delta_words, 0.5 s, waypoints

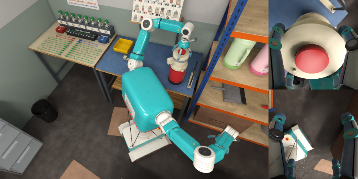R 500 1190 331, 1 100 -2, -76 0 -65, 126, tips 0 -72 124, 72 0 123, 0 73 123, -73 0 123. L 312 927 961, -1 100 -1, 87 1 -50, 126, tips 0 67 123, 73 0 123, 0 -74 122, -69 0 123. Base. Camera 2019, -5 82 56, 100 6 0

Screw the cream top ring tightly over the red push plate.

R away 1 tipaway 0t500500500i501500499m500500500r499500499 L up 1 tipaway 0 close 20t500466502i445500500m500556500r553500498 B500500500
